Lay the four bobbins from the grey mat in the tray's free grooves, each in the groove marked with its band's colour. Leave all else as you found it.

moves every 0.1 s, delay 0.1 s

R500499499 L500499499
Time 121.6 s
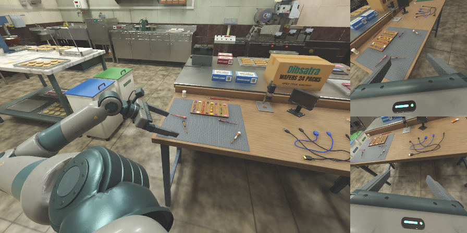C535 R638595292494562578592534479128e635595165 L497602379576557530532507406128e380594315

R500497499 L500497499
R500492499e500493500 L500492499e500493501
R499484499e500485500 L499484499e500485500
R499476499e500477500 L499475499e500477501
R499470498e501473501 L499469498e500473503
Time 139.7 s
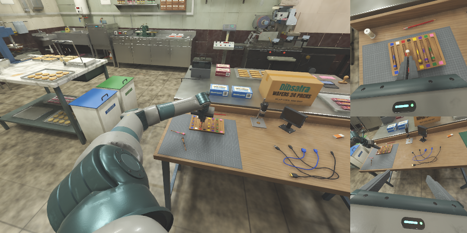C536 R637595291494562578592534479128e635595164 L542649452515584552596499473005e457596376

L484508528500494501500
L491506514
L496502505501498500500
hold
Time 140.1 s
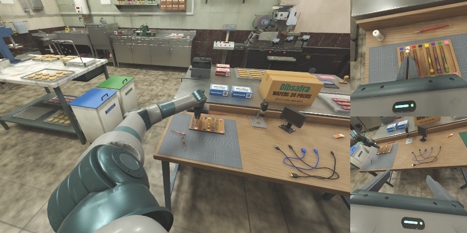C536 R637595291494562578592534479128e635595164 L538651460511585552598500479005e459596376

hold
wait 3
L501498497
hold
hold
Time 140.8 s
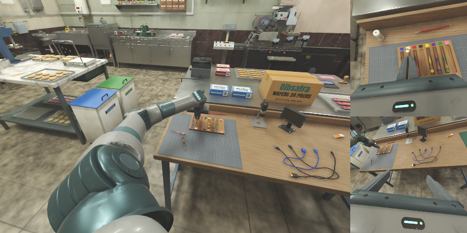C536 R637595291494562578592534479128e635595164 L538651460511584552598500479005e459596376

hold
L500508499
L500517499
L500518499
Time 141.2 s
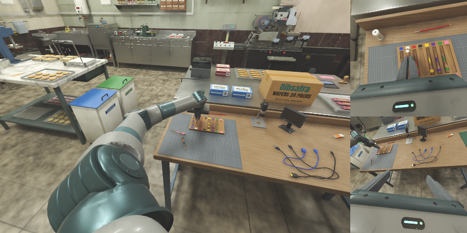C536 R637595291494562578592534479128e635595164 L538654460511585552598500479005e460597376

L499510499501500500510
hold
hold
hold
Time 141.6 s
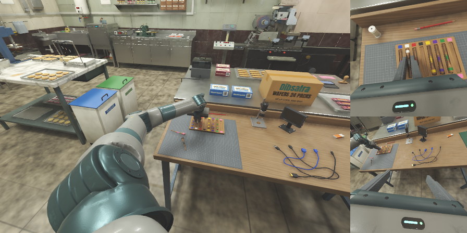C536 R637595291494562578592534479128e635595164 L538657460511584553598500479015e460598376

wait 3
L500490499
L499481496
L493472486500498500500
L486470472501495500517
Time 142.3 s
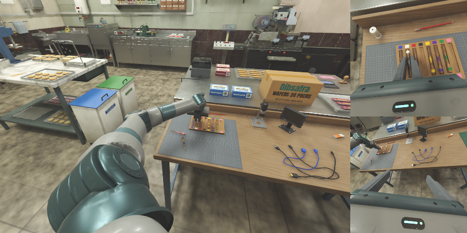C536 R637595291494562578592534479128e635595164 L538652458511584553598500479015e458596376

L478474458502491500500
L473481449503489500500
L471489444503488500500
L470493443502488500500
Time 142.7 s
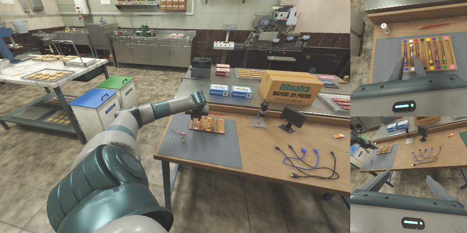C536 R637595291494562578592534479128e635595164 L531645445506582556599500489032e445592375

L470497442502488500500
L470500442502487500500
L471505443502488501500
L472508447502488501500
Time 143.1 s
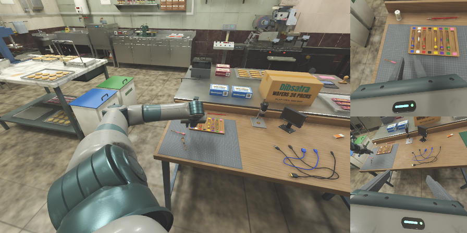C536 R637595291494562578592534479128e635595164 L520645424498580560600499504032e436589373

L478512458502491501500
L484514470501493500500
L491511483
hold
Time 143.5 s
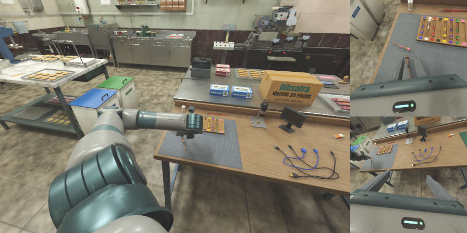C536 R637595291494562578592534479128e635595165 L513649411492579561599500514032e434592372

hold
hold
hold
L499509499
L499518499500499500500
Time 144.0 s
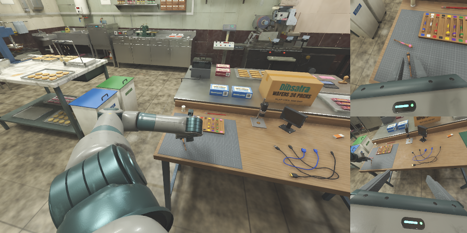C536 R637595291494562578592534479128e635595165 L513650410491579561599500515032e434592371

L499524499
L499522499e504510497
L499516499
L500508498
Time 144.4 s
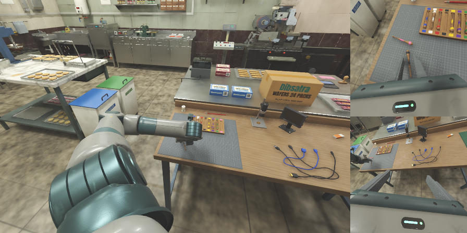C536 R637595291494562578592534479128e635595165 L512658410490579560599500516032e434596370

L500503498
hold
hold
L499498500500500500468
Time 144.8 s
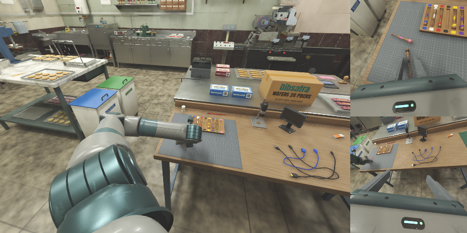C536 R637595291494562578592534479128e635595165 L513660410490579560599500516032e435596370

hold
hold
hold
hold
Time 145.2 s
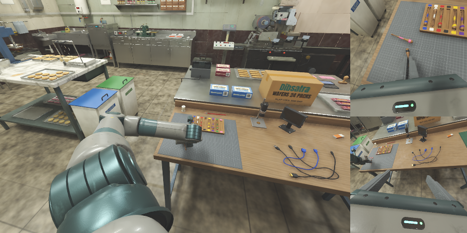C536 R637595291494562578592534479128e635595165 L513660410490579560599500516005e434596370

hold
L500490498
L501481500
L508473509500502500500
L517473519499505500500
L526476531498507500500
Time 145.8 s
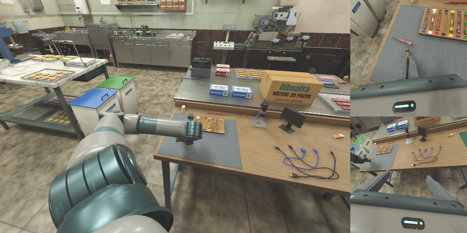C536 R637595291494562578592534479128e635595165 L514654412491579560599500515005e436593372

L533482538498509500500
L536488542498510500500
L537491543499511499500
L537494543499511499500
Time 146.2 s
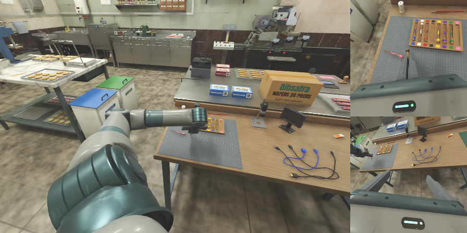C536 R637595291494562578592534479128e635595165 L526648426497581558600501504005e445595374

L537496543499511499500
L537498543498511500500
L537500543498511500500
L536502541499510499500
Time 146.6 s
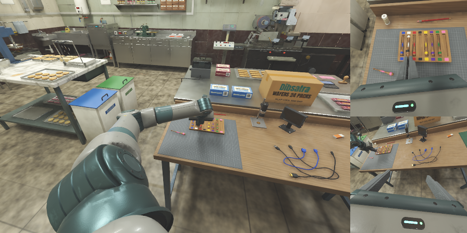C536 R637595291495562578592534479128e635595164 L541647444505584555599501489005e458597376

L533505538499509499500
L525508530500507499500
L517509520500505500500
L509507510501503500500
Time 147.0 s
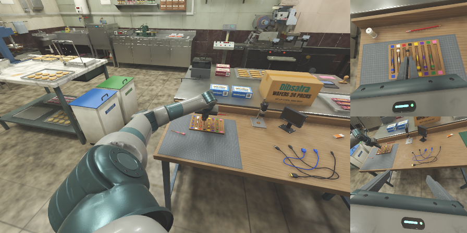C536 R637595291494562578592534479128e635595164 L550650455510585552598500481005e470598376

hold
hold
hold
hold
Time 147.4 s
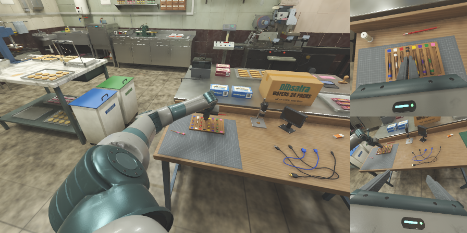C536 R637595291494562578592534479128e635595164 L551651457511584553598500479005e471598376

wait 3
L499499499
hold
hold
L499508498
L499517498
L499517498
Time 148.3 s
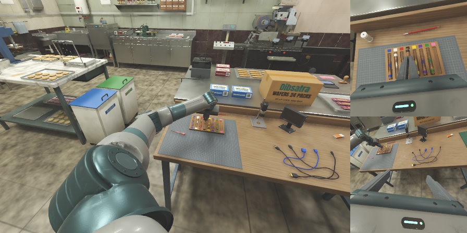C536 R637595291494562578592534479128e635595164 L551653457511584553598500479005e471600376

L500510499500500500510
hold
hold
hold
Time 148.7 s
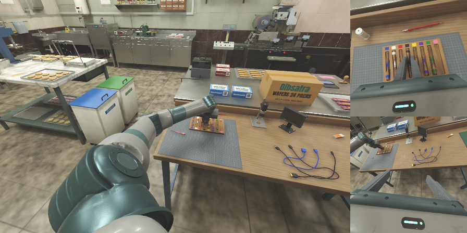C536 R637595291494562578592534479128e635595164 L551657457511584552598500479015e471601375

hold
hold
L499490499
L498481498
L492473496501494500500
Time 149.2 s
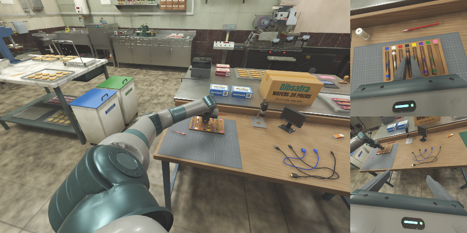C536 R637595291494562578592534479128e635595164 L551655456511584552598500479015e471600376

L484473492501488500517
L478478490501483500500
L474485488500480500500
L472490488500479500500
